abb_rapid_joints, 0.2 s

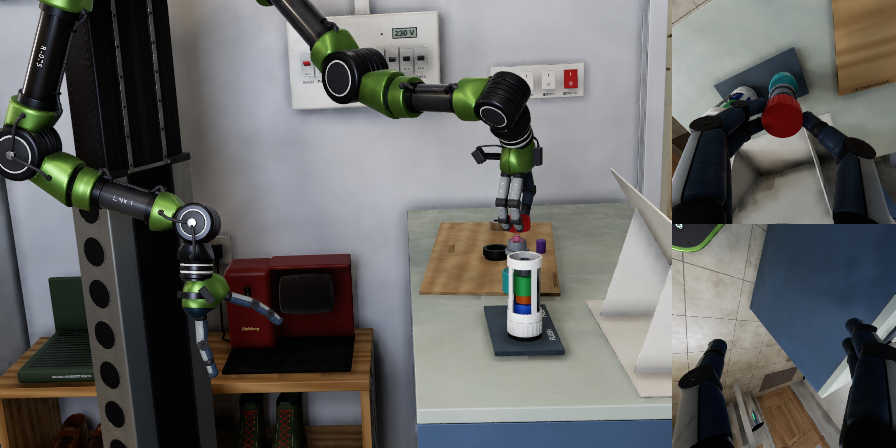R joints -25 -31 103 -17 -74 -21, 296 -146 878, 47 28 -83, 42 76 50, 126, tips 0 -75 146, 12 74 147, -12 74 147. L joints -10 42 49 -39 -99 -81, 692 180 1075, 0 0 -100, -4 100 0, 35, tips 0 26 145, 12 -27 147, -12 -26 146. Torso joints 840. Base. Camera 1343 -1286 1500, -57 78 -26, 82 57 -5
T_ROB_R: MoveAbsJ [-25.5,-31.1,103.0,-17.1,-74.5,-21.2], vmax, fine, tool0;
T_ROB_R: g_MoveTo 126.1;
T_ROB_R: Set_thumb [0.0,-74.9,145.6];
T_ROB_R: Set_index [11.5,73.7,146.7];
T_ROB_R: Set_middle [-11.5,73.7,146.7];
T_ROB_L: MoveAbsJ [-10.3,42.1,49.2,-39.4,-99.1,-81.0], vmax, fine, tool0;
T_ROB_L: g_MoveTo 35.3;
T_ROB_L: Set_thumb [0.0,26.0,145.2];
T_ROB_L: Set_index [11.5,-26.7,146.7];
T_ROB_L: Set_middle [-11.5,-26.0,146.3];
Set_torso [840.1];
Set_base [0.0,0.0,0.0];

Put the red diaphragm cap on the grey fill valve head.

T_ROB_R: Set_thumb [0.0,-74.8,145.6];
T_ROB_R: Set_index [11.5,73.6,146.8];
T_ROB_R: Set_middle [-11.5,73.6,146.7];
T_ROB_L: MoveAbsJ [-10.3,42.3,45.7,-39.0,-96.5,-78.8], vmax, fine, tool0;
T_ROB_L: g_MoveTo 20.3;
T_ROB_L: Set_thumb [0.0,16.4,142.7];
T_ROB_L: Set_index [11.5,-17.5,144.6];
T_ROB_L: Set_middle [-11.5,-17.9,144.4];
Set_base [-0.1,0.0,0.0];
